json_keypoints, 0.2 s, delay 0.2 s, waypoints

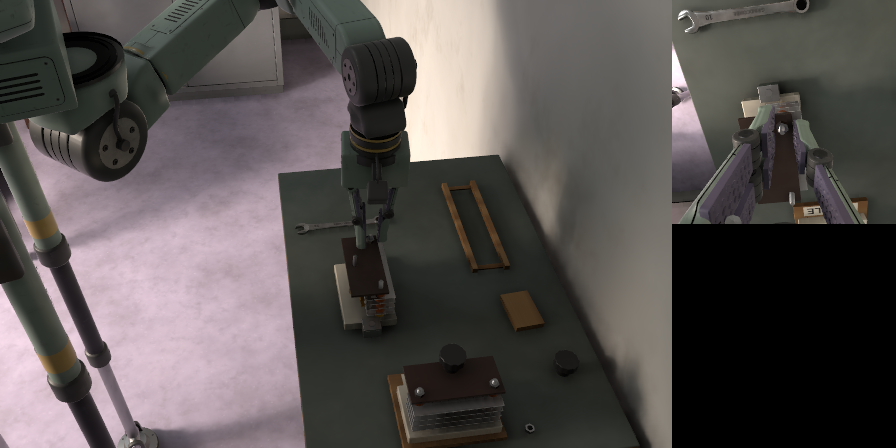R 551 -184 871, 0 0 -100, 93 -37 0, 16. Base. Camera 260 -808 1528, 26 68 -69, 93 -36 -1
{"arm": {"points": [551.1, -183.3, 990.6, 534.0, -177.1, 870.7, 567.4, -190.3, 870.6]}, "base": [0.0, 0.0, 0.000]}

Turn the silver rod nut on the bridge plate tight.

{"arm": {"points": [550.9, -183.2, 989.5, 533.5, -188.9, 869.5, 567.9, -178.3, 869.4]}, "base": [-0.5, 0.0, 0.000]}
